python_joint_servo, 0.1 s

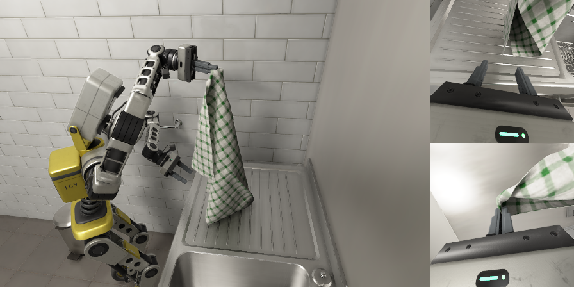R joints 155 21 -110 70 -122 102 -25, 481 -274 642, 67 -73 -14, -9 10 -99, 3. L joints 86 11 -95 120 -150 71 78, 394 -131 117, 61 -54 -57, -68 -74 -3, 60. Torso joints 417. Camera 126 -1003 881, 36 76 -54, 89 -45 -3
right.servo_j([2.702, 0.369, -1.913, 1.226, -2.122, 1.774, -0.433])
right.gripper.move(0.003)
left.servo_j([1.509, 0.189, -1.658, 2.101, -2.612, 1.233, 1.359])
left.gripper.move(0.060)
torso.move(0.417)

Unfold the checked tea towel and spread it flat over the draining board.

right.servo_j([2.702, 0.369, -1.913, 1.228, -2.124, 1.774, -0.432])
right.gripper.move(0.000)
